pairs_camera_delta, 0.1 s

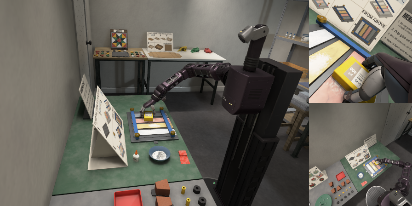R -44 87 1402, -2 95 30, -97 6 -25, 62, tips 19 1 104, 16 77 105, 3 75 105, -11 73 103, -23 71 92. Base. Camera 765, 7 -88 -46

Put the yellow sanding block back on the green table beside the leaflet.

position x=+1 y=-4 z=-6 rotation rx=-0.2 ry=+5.9 rz=+3.1 grip=+14 thumb thumb_x=-5 thumb_y=-7 thumb_z=+0 index index_x=+1 index_y=+6 index_z=+0 middle middle_x=+1 middle_y=+8 middle_z=+0 ring ring_x=+0 ring_y=+11 ring_z=+0 little little_x=+0 little_y=+11 little_z=-3 | base forward=+0 left=+0 turn_left=+0.0
